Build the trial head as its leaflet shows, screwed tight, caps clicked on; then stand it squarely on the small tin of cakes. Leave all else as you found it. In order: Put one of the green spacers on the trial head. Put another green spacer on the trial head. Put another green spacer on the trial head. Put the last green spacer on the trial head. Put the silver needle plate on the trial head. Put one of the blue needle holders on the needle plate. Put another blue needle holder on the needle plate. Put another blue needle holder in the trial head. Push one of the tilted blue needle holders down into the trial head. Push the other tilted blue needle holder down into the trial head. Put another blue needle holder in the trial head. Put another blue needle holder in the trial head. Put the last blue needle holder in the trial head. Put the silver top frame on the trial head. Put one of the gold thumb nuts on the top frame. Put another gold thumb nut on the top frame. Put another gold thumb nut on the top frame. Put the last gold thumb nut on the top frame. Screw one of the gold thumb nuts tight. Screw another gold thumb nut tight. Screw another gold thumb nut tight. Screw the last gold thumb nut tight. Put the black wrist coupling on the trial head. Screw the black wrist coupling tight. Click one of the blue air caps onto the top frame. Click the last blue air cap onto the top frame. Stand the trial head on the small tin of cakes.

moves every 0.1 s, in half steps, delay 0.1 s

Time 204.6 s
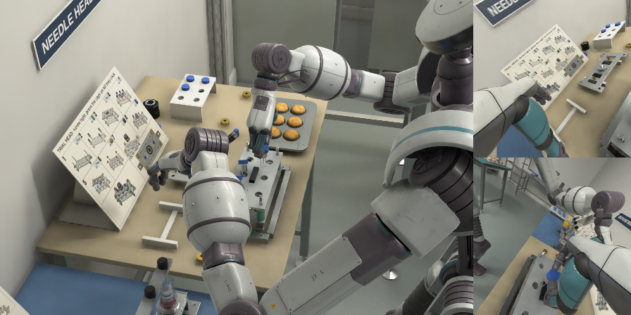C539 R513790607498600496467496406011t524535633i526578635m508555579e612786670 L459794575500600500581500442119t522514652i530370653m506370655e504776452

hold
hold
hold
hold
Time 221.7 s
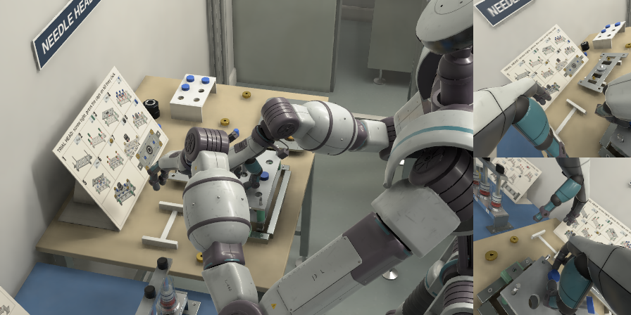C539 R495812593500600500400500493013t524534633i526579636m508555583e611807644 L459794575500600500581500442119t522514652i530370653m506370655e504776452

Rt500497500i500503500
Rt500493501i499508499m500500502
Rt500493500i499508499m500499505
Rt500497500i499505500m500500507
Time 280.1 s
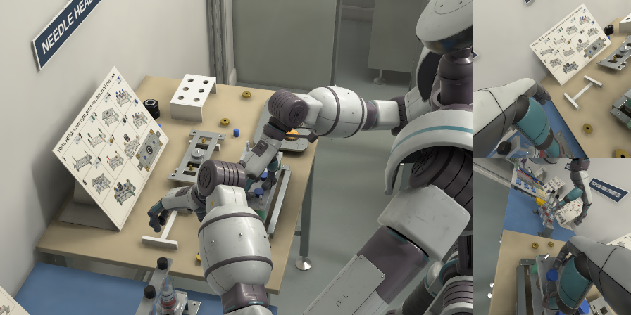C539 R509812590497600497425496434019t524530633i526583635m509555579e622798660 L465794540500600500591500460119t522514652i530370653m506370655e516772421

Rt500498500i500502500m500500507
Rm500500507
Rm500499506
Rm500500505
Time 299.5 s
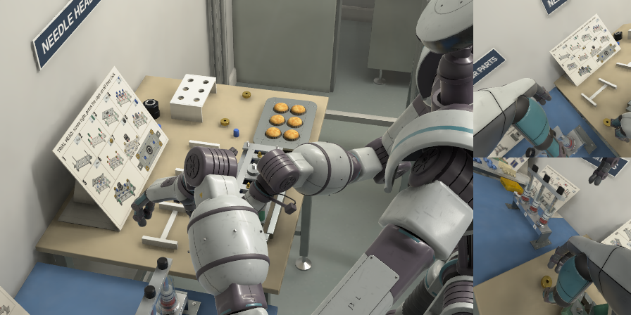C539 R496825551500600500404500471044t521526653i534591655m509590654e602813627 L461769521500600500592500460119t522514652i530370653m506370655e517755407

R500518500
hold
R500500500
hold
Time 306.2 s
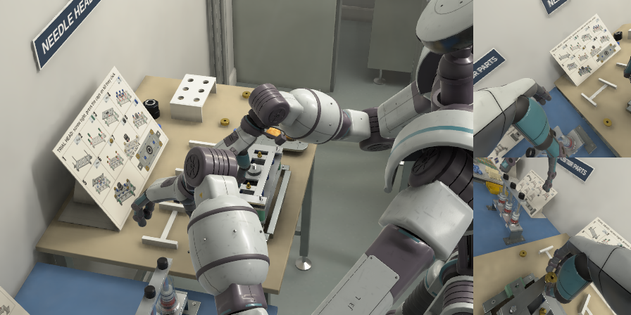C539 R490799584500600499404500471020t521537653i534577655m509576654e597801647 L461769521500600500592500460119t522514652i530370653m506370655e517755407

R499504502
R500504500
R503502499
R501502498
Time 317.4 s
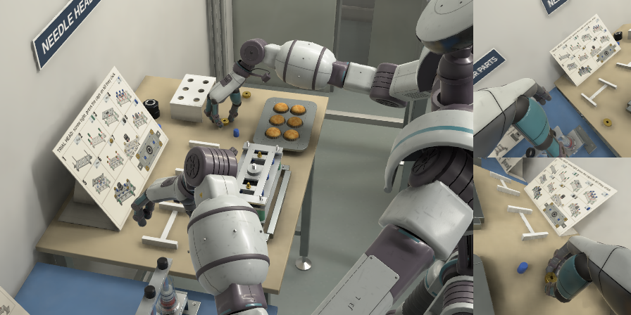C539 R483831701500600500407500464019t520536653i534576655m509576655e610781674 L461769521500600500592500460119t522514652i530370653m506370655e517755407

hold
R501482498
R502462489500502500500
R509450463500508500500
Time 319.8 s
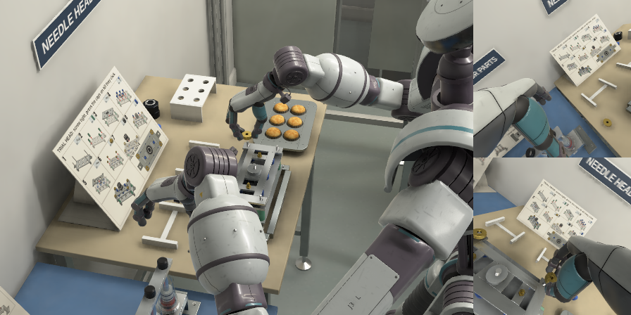C539 R502796636500600500401500515019t520536653i534576655m508575654e625790668 L461769521500600500592500460119t522514652i530370653m506370655e517755407

hold
hold
R500504500
R503506499
R504508498t503515496i498491497m500495498
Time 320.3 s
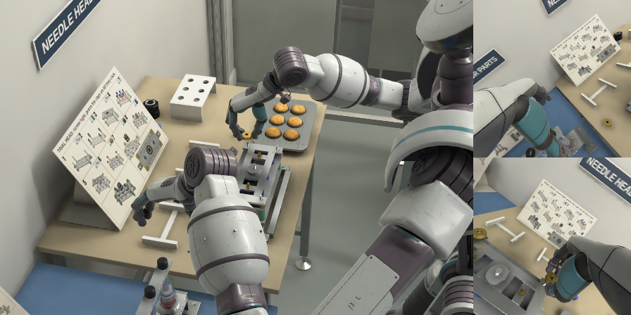C539 R502796636500600500401500515019t520536653i534576655m508575654e625790668 L461769521500600500592500460119t522514652i530370653m506370655e517755407

R503508499
R502510501
R502510501
R500510500
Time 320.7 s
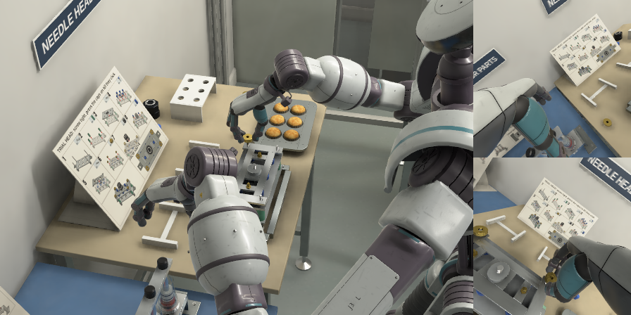C539 R502798636500600500401500515019t521536653i534576655m508575654e627791667 L461769521500600500592500460119t522514652i530370653m506370655e517755407

R500510500
R500512500
R501510498
R501510498
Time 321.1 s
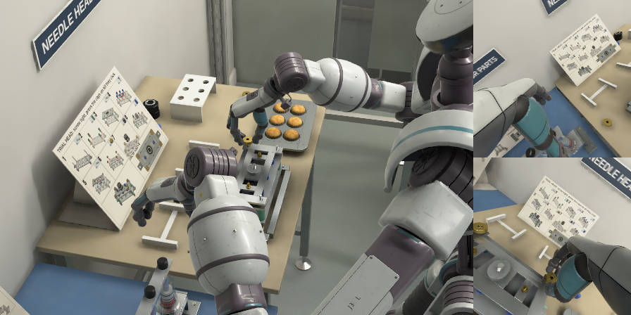C539 R502801636500600500401500515019t521536653i534576655m508575654e628791667 L461769521500600500592500460119t522514652i530370653m506370655e517755407

R500510500
R500508500
R500500500
hold
hold
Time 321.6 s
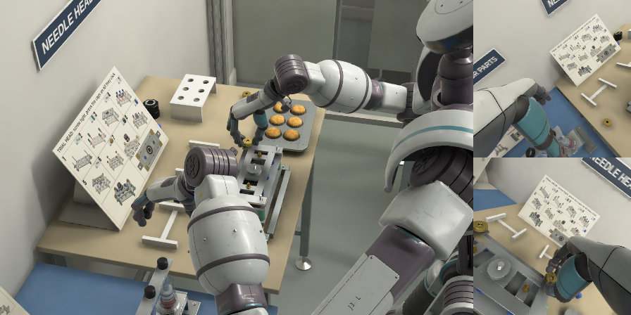C539 R502802636500600500401500515019t521537653i534576655m508576654e629792666 L461769521500600500592500460119t522514652i530370653m506370655e517755407

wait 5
Li501500501
Li503500501m502500500
Li504501501m503500500
hold
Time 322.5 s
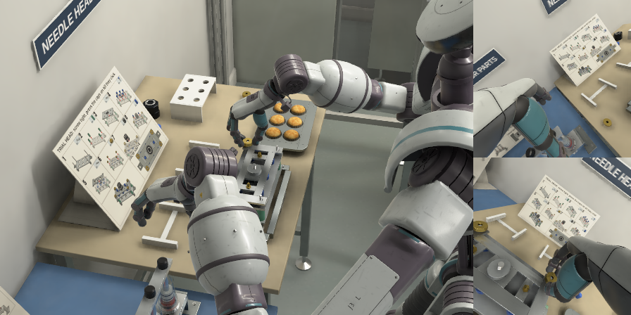C539 R502802636500600500401500515019t521537653i534576655m508576654e629792666 L461769521500600500592500460119t522514652i531369653m506370655e517755407

hold
hold
hold
R501500498t502514497i499491497 L501502503i500501500
Rt501507499i500496499m500497499 L504516512t499496501i500504500m500504499
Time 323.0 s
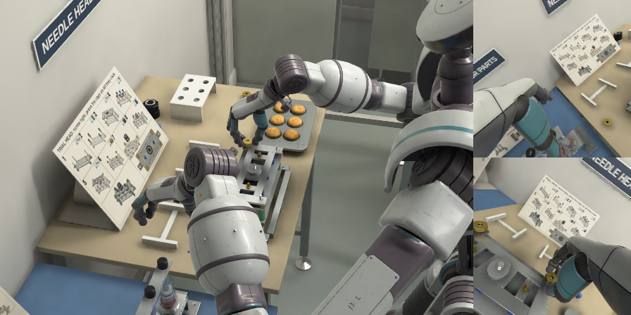C539 R502802636500600500401500515019t521537653i534576655m508576654e629792666 L461769521500600500592500460119t522514652i534372654m509370655e517755407

Rt500499500i499500500m500499500 L510534525500502500500t499493502i500506500m500508500
R501498498i499501500m500501500 L516552539500504500500t500490501i500506499m500510500
R501496498 L519566548500504500500t500489500i500505498m500510500
R500496500t500499500i500501500m500501500 L520574554500504500500t500490500i500506499m500510500
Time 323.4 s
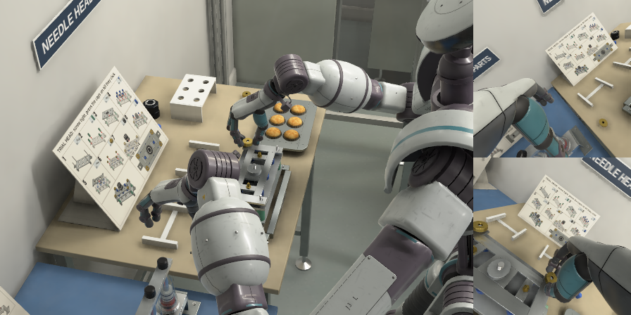C539 R502802636500600500401500515022t520535654i533578655m508577655e628792666 L463776526500600500591500459108t521507654i533381656m509377655e517760410

R500490500i500501500m500501500 L522576557500506500500t500491500i500508500m500511500
R501476503t501495499i500505499m500506499 L524576558502506501500t500490500i500510500m500511500
R500466512500502500500t501492500i500509499m500511499 L522578557502504501500t500489500i500511500m500511500
R498474539500510500500t501494500m500508500 L520572554502504501500t500490500i500510500m500511500
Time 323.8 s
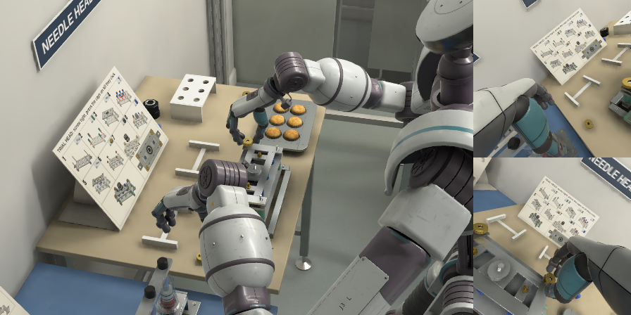C539 R503800636500600500401500515024t520534653i533579655m508579655e627791667 L467790537500600500590499456087t522496654i533389655m509389655e518771419

R495488571500516500500t500498500i500504500 L519566548500504500500t500490500i500510500m500511500e507536533
R494496591500520500500 L516552539500504500500t500491500i500511500m500511500e505526525
R492496597500522500500 L512536529t500491500i500505500m500505500e505520518
R495496597500522500500 L506520513t500493500i500505500m500505500
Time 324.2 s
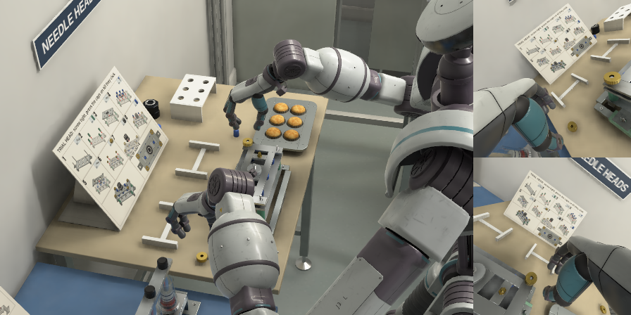C539 R501795649500600500403500525039t521528653i533587655m509588655e628788670 L471806549500600500588500453057t522482654i533404655m509405655e519779426

R496496595502522501500 Lt500497500
R495496589502520501500 L500500500t500501500i500501500m500501500
R495498582503518499500 Lt500497499i500503499m500502499
R495500566503514499500 Lt500499500i500501500m501500500
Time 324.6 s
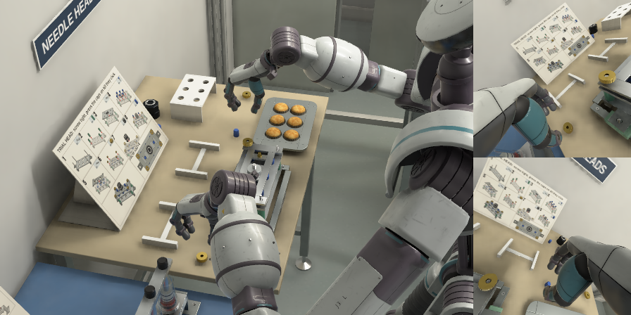C539 R500794670500600499408500540039t521528653i533587655m509588655e629785673 L472809550500600500588500453047t522476654i533409655m509409655e520781427

R496500547502510501500 Lt500498500m500501500
R499498523502506501500 Lt500495500i500502500m500503500
R500498507 Lt500499500i501500500m500500501
Lt500501500m500499500
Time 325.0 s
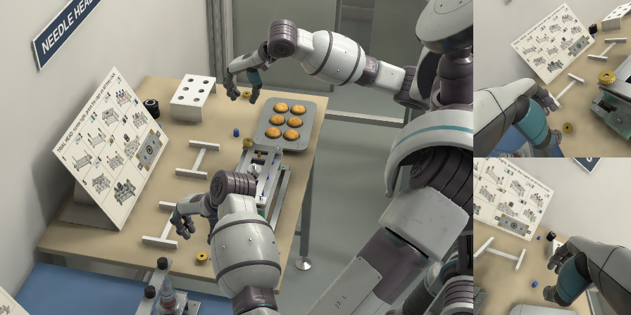C539 R499794681500600500412500548039t521528653i533587655m509588655e629783674 L472809551500600500588500453043t522474653i533410655m509411654e520781427

Li500499500
L500502500
L499516502
L498534503500502500500
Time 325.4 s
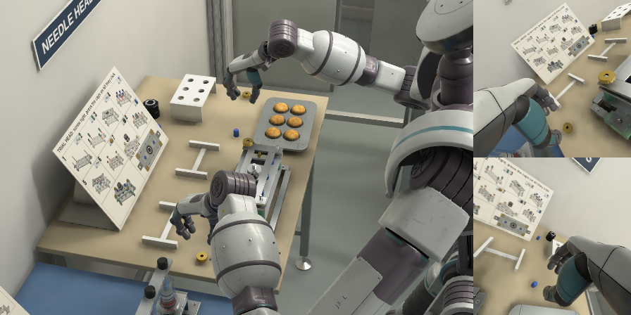C539 R499794681500600501412500548039t521528653i533587655m509588655e629783674 L472809551500600500588500453044t521474653i534410654m509410654e520781427

L500552504
L500562504
L500564504
L498558506
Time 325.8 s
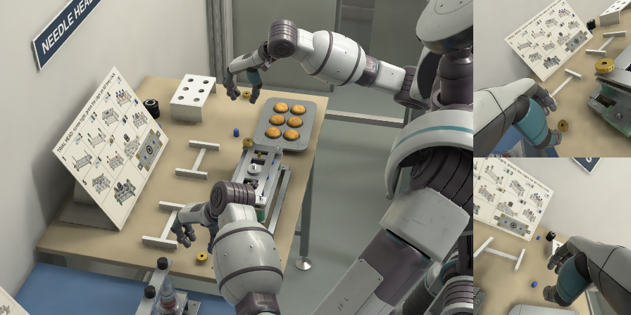C539 R499794681500600501412500548039t521528653i533587655m509588655e629783674 L472819551501600500588500452044t521474653i533410654m509410654e523784428

R500500500 L500544504
L501532503
L499516502
L500506500
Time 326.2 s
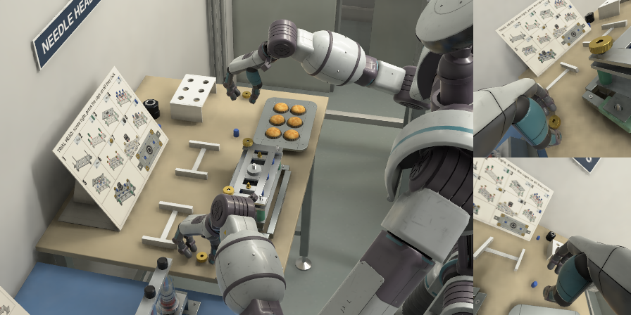C539 R499794681500600501412500548039t521528653i533587655m509588655e629783674 L471829552500600500588500452044t521474653i533410654m509410654e526787428

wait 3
L500502500
Lt500496500i500503500m500503500
Lt500492500i500506500m500507500
Lt500489500i500509500m500510500
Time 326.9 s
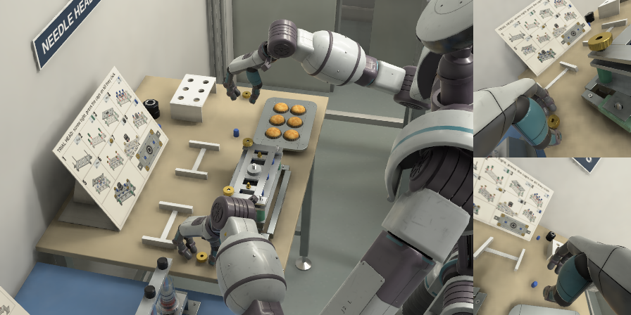C539 R499794681500600501412500548039t521528653i533587655m509588655e629783674 L471830552500600500588500452044t521474653i533410654m509410654e527788428

Lt500488500i500511500m500511500
Lt500489500i500511500m500511500
Lt500500499i500502500m500500499
Lt501495498i499501499m500500499
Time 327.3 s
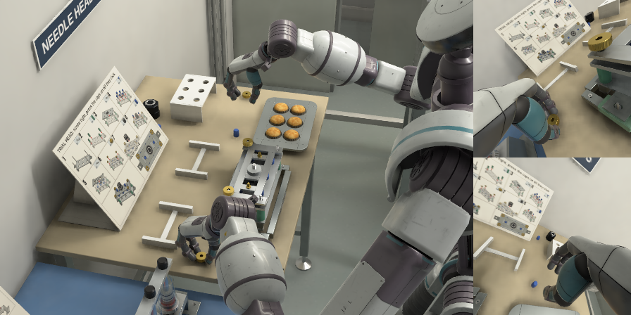C539 R499794681500600501412500548039t521528653i533587655m509588655e629783674 L472830552501600500588500452023t521464654i534421655m509422655e527787428

Lt501489496i499503498m500503498
Lt501486496i499505498m500505498
Lt501488497m500505498
Lt501488497i499507498m500506498
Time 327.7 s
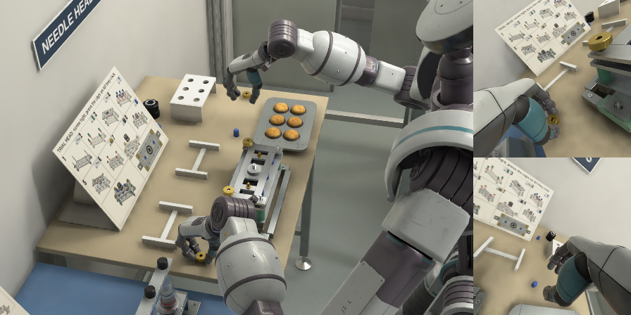C539 R499794681500600501412500548039t521528653i533587655m509588655e629783674 L472830552500600500588500452020t522462652i533421654m509422654e527788428

hold
L500502500
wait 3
L500504500
hold
L500502500
hold
